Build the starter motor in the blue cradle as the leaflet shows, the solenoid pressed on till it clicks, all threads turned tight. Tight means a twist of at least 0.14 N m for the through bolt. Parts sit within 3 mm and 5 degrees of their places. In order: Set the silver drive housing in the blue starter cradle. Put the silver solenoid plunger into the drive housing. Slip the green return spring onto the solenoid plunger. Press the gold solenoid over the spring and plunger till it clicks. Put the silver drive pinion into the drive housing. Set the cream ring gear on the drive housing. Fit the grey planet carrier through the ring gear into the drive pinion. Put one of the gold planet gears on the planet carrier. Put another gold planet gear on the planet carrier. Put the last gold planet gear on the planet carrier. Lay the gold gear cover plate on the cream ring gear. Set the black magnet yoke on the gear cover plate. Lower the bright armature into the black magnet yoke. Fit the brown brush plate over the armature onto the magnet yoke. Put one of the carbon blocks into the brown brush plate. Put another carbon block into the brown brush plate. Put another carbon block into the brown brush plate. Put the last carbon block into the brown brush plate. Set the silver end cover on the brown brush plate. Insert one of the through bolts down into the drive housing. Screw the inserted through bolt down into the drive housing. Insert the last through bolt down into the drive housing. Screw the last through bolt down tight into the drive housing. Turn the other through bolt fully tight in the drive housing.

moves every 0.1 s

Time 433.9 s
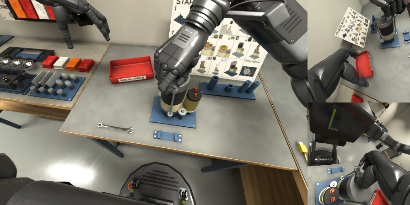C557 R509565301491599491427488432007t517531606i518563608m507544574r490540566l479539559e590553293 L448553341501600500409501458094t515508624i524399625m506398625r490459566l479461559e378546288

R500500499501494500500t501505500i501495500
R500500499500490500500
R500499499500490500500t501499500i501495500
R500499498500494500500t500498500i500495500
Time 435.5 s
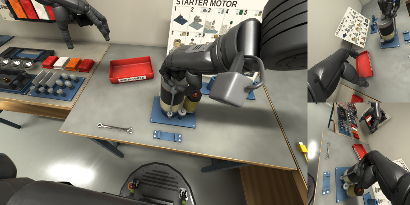C557 R511565303492599508433488573001t516534606i519556608m507544566r490540560l479541553e610532275 L448554342501600500409501458094t515508624i524399625m506398625r490459566l479461559e378546288

R499500497501547500500e468466516
R499499497501533500500r499501501l500499502
R499499498501515500500
hold
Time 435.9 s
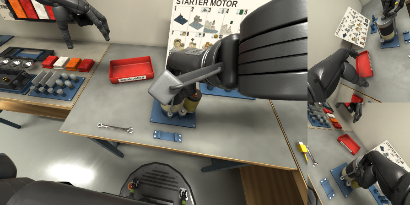C557 R511565302495599511465488593001t516534607i519556608m507544568r490541561l478540555e602523279 L448554342501600500409501458094t515508624i524399625m506398625r490459566l479461559e378546288

hold
hold
R498500498500499500500t502502499i501497499
R498500498500495500500t500501500i500499500
R498500498500478500500t500499500i500501500
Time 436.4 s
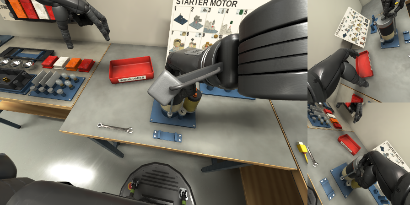C557 R511565302495599511463488592001t515534607i519556608m507544568r490541561l478540555e602523279 L448554342501600500409501458094t515508624i524399625m506398625r490459566l479461559e378546288

R498501499500461499500t500498500i499502500
R500501500500453500500t501497500i500503499
R500500500500452501500t501496501i500503500
R500499501500451501500t501495501i500503500e505540505
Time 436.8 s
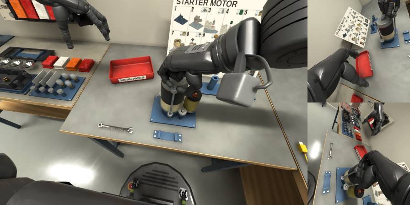C557 R510565302491599506417489555005t515531607i519559608m507544568r490541561l478540555e611537276 L448554342501600500409501458094t515508624i524399625m506398625r490459566l479461559e378546288

R500499500500450500500t501498500i499504500m500500502r500500502l500500501e491541516
R499499499500447500500t501501500m500500503l500500502
R499499498500446501500m500500504r500499503
R499499498501445501500m499500504r500499503l500500502
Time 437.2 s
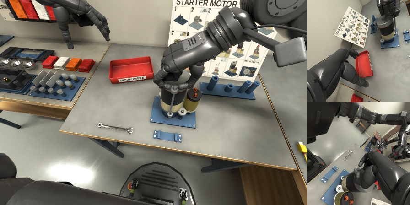C557 R510565302489599498402488487008t517530607i518563608m507544571r490541563l478540557e604551284 L448554342501600500409501458094t515508624i524399625m506398625r490459566l479461559e378546288

R499499498501445501500r500499503e456509529
R499499498500455500500t501501500e462498523
R500500498500475500500m500500501l501500501
hold
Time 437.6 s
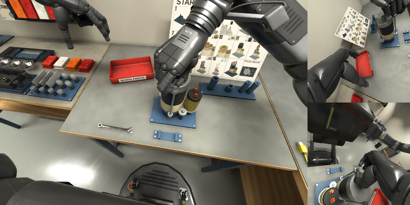C557 R509565301491599491427487433007t517531607i518563608m506543573r490540566l478540558e591553293 L448554341501600500409501458094t515508624i524399625m506398625r490459566l479461559e378546288

hold
Rl500499501
hold
Rt500500499
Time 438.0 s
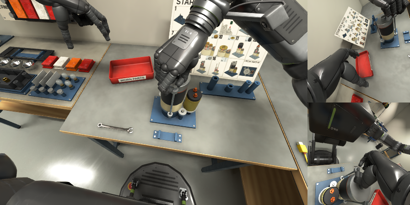C557 R509565301491599491427487433007t518532607i518563608m506543574r490540566l478539559e591553293 L448554341501600500409501458094t515508624i524399625m506398625r490459566l479461559e378546288

R501499499500498500500t500504500i501495500
R501499498500492500500
R501499498500489500500t500504500i501495500
R500499498500490500500t500498500i500495500
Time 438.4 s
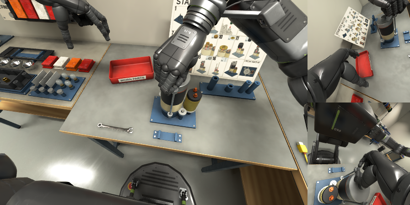C557 R510565301492599491433487427002t517534607i519558608m506543574r490540566l478539560e588553294 L448554341501600500409501458094t515508624i524399625m506398625r490459566l479461559e378546288

Ri500495500
R500499498501500500500t500501498i500498498
R502500499501511500500t501505497i501498497m500500498r500501498l501501498e512497494
R502500500500532500500t501506497i501498497m500500497r500500497
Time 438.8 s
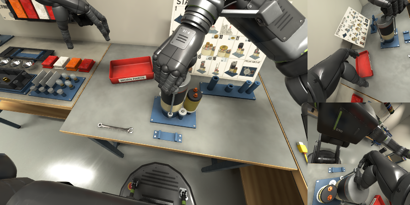C557 R510565301492599491432488427002t517533606i519556607m506543574r490540566l478539559e589553294 L448554342501600500409501458094t515508624i524399625m506398625r490459566l479461559e378546288

R502499499500549500500t500505499i500497499m500500497l501500497
R503499498500557500500m500500497r500500497l500500498e548488468
R502499498500557500500r500501498l500500498
R501499498500554501500t502504498i501496498m500500498r500501498e533472469
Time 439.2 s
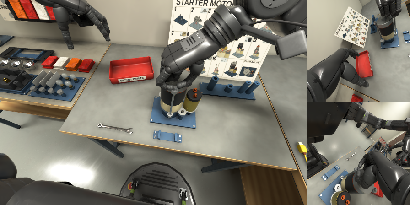C557 R510565302489599499401489492001t516534606i519556608m506544570r490540562l479539556e606548282 L448554341501600500409501458094t515508624i524399625m506398625r490459566l479461559e378546288

R501499498500550501500
R501499497501548501500t503505498i501495498m500500498r500501498l500501498e512463480
R500499497501547500500
R500499497500548500500
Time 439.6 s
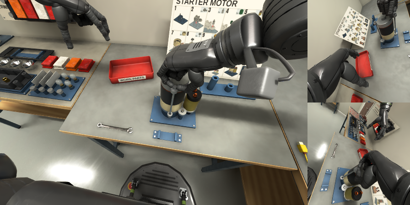C557 R510565302491599507418489557000t516535606i519556608m506544568r490541560l478540554e612534274 L448553341501600500409501458094t515508624i524399625m506398625r490459566l479461559e378546288

R500499497500548500500t503506498i501494497m500501498r500500499e477472513
R500499497501545501500e467482522
R499499498501529501500
R499499498501512500500t503506497m500500499r500501498l501501499
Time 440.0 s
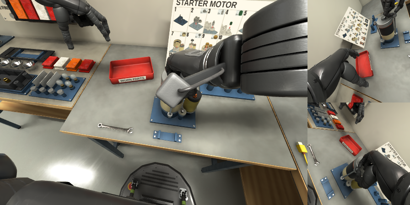C557 R511565303495599511463488592001t516534606i519556608m506545566r490541559l478540554e602526280 L448554342501600500409501458094t515508624i524399625m506398625r490459566l479461559e378546288

Rt503503498i500497498r500501499l501500499
Rm500499501r500500501l501500500
hold
Rt501502499i500498499m500500501r500500501l500500501
